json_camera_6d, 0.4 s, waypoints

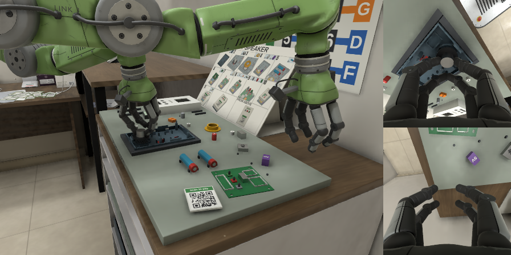R 252 23 550, 18 89 42, -35 -35 87, 34, tips 18 -25 147, 18 25 147, -18 25 147, -18 -25 147. L -134 -1 718, 5 84 54, -95 -13 29, 19, tips 18 17 146, 18 -18 146, -18 -5 145, -18 5 145. Base. Camera 1184, 1 -93 -36
{"right": {"position": [0.252, 0.023, 0.550], "rotation": [-0.922, 0.299, -0.246, -0.345, -0.345, 0.873], "gripper": 0.034, "thumb": [0.018, -0.025, 0.147], "index": [0.018, 0.025, 0.147], "middle": [-0.018, 0.025, 0.147], "ring": [-0.018, -0.025, 0.147]}, "left": {"position": [-0.134, -0.001, 0.718], "rotation": [-0.315, 0.526, -0.790, -0.948, -0.130, 0.291], "gripper": 0.019, "thumb": [0.018, 0.017, 0.146], "index": [0.018, -0.018, 0.146], "middle": [-0.018, -0.005, 0.145], "ring": [-0.018, 0.005, 0.145]}, "base": [0.000, 0.000, 0.000]}

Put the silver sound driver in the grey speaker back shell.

{"right": {"position": [0.252, 0.023, 0.550], "rotation": [-0.922, 0.299, -0.246, -0.345, -0.346, 0.873], "gripper": 0.034, "thumb": [0.018, -0.025, 0.147], "index": [0.018, 0.025, 0.147], "middle": [-0.018, 0.025, 0.147], "ring": [-0.018, -0.025, 0.147]}, "left": {"position": [-0.133, 0.011, 0.723], "rotation": [-0.314, 0.526, -0.791, -0.948, -0.130, 0.290], "gripper": 0.022, "thumb": [0.018, 0.019, 0.146], "index": [0.018, -0.019, 0.146], "middle": [-0.018, -0.006, 0.145], "ring": [-0.018, 0.006, 0.145]}, "base": [0.000, 0.000, 0.000]}
